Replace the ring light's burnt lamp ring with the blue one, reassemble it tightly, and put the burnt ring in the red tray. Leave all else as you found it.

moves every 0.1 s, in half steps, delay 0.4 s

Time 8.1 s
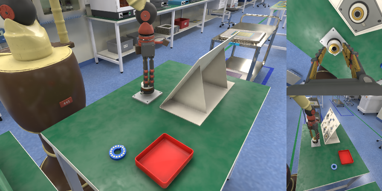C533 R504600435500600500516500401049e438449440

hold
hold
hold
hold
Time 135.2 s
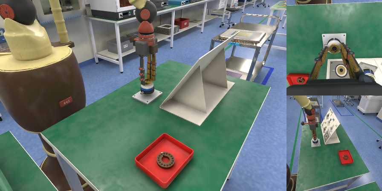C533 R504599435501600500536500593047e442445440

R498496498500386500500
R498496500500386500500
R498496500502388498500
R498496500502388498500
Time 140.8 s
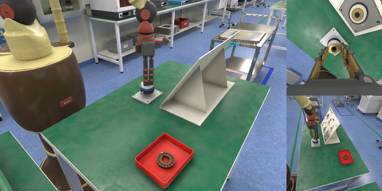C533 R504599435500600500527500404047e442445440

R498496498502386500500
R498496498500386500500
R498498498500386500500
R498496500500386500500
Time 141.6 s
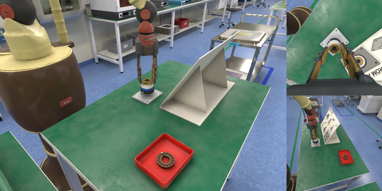C533 R504599435500600500594500535047e442445440

R498498498502386500500
R498498498500386500500
R498496500500386500500
R498496500500388500500
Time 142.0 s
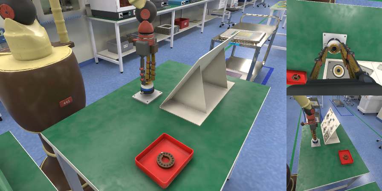C533 R504599435501600500527500596047e442445440

R498496500500388498500
R496496501500386498500
R496496501500386500500
R498498498500386500500
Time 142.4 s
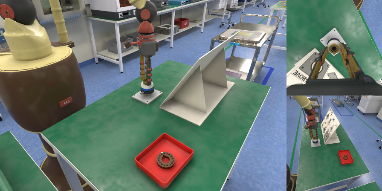C533 R504599435500600500456500590047e442445440

R498498498500392500500
R498496498500430500500
R498496500500472500500
hold
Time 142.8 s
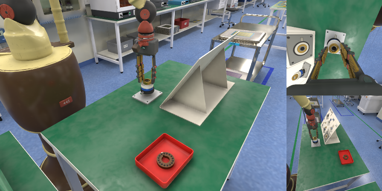C533 R504599435501600500404501527047e442445440

R496496501500500500480
hold
hold
hold
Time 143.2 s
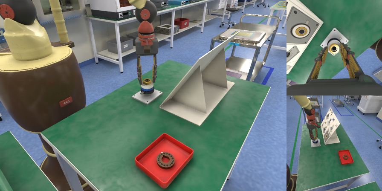C533 R504599435501600500400501495047e442445440

hold
hold
hold
hold
R498498498500506500500
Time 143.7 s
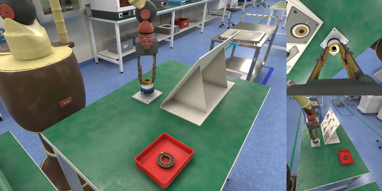C533 R504599435501600500400501495039e442445440

R498498498500542500500
R496498499500586500500
R496498501500608498500
R496498501500612500500
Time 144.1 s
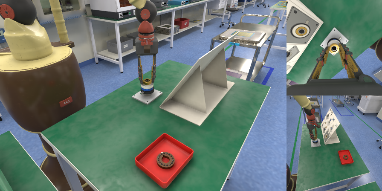C533 R504599435501600500400501496038e442445440

R496498501500614500500
R496498501500614500500
R496498501500614500500
R496498501500614500500
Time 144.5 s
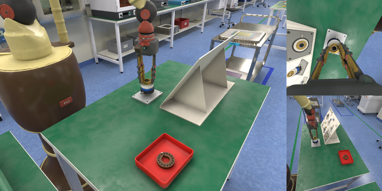C533 R504599435501600500416501554038e441445440

R496498501500614500500
R496498501500614500500
R496498501500614500500
R496498501500612500500
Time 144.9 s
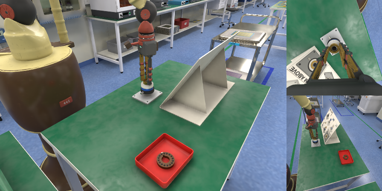C533 R504599435501600500484500599038e441445440

R496498501500612500500
R496498501500614500500
R496498501500614500500
R496498501500614500500
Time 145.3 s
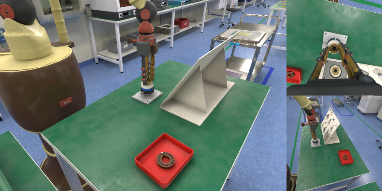C533 R504599435501600500563500578038e441445440

R496498501500614500500
R496498501500614500500
R496498501500614500500
R496498501500614500500
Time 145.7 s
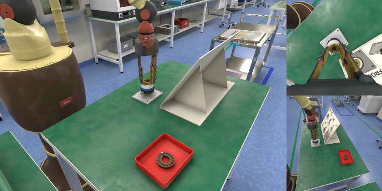C533 R504599435501600500600499496038e441445440

R496498501500614500500
R496498501500608500500
R498498500500572500500
hold
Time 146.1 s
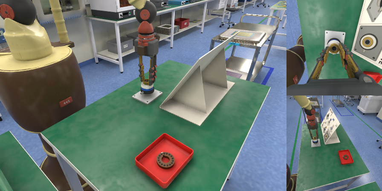C533 R504599435501600500564499423038e441445440

hold
R498498500500500500500
hold
R498498500500500500514
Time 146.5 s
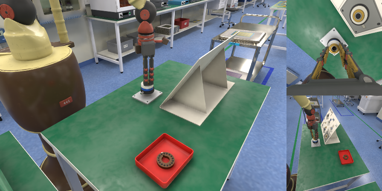C533 R504599435501600500516500401038e441445440

R498498500500500500509
hold
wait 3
R498496500500494500500
R496494499500458500500
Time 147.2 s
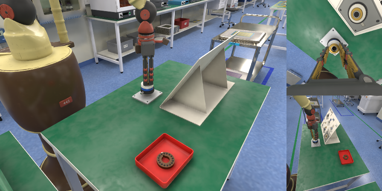C533 R504600435501600500516500401042e441446440

R496496499500416500500
R498496498500392500500
R498496500500386500500
R498496500502386500500
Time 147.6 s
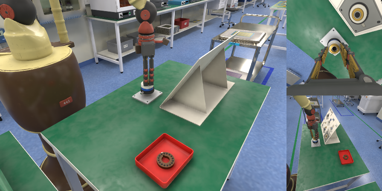C533 R504599435501600500536500407047e441446440

R498496500502386500500
R498496498500386500500
R498496498500386500500
R496498501500388500500
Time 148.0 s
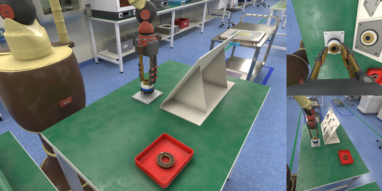C533 R504599435501600500589499454047e441446440

R496498501500388500500
R498496498500386500500
R498496498500386500500
R498496498500386500500
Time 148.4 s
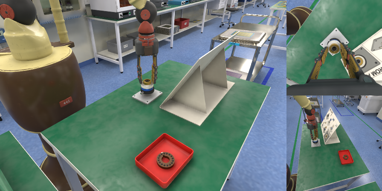C533 R504599435501600500594499535047e441446440

R498496500500386500500
R498496500502388500500
R498496500502388500500
R498496498500386500500
